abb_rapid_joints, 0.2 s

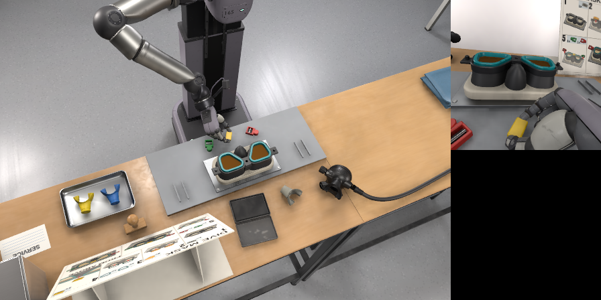R joints 114 64 32 128 4 39 -25, 475 -137 33, 28 58 -77, 90 -43 0, 14, tips 13 20 104, 13 58 105, 5 36 55, -8 34 50. Torso joints 826. Base. Camera 1108 -427 1163, -45 20 -87, 32 94 5
MoveAbsJ [114.4,63.9,31.7,128.2,3.9,39.3,-25.0], vmax, fine, tool0;
g_MoveTo 14.0;
Set_thumb [12.6,20.4,104.2];
Set_index [12.6,57.6,105.0];
Set_middle [5.1,36.4,55.1];
Set_ring [-8.1,33.9,49.9];
Set_torso [825.5];
Set_base [0.0,0.0,0.0];

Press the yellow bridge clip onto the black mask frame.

MoveAbsJ [115.4,64.1,31.3,128.7,4.7,39.2,-25.6], vmax, fine, tool0;
g_MoveTo 0.0;
Set_thumb [13.8,35.1,100.3];
Set_index [15.0,44.6,101.3];
Set_middle [5.1,36.5,53.6];
Set_ring [-8.1,33.9,48.7];
Set_base [0.1,0.0,0.0];
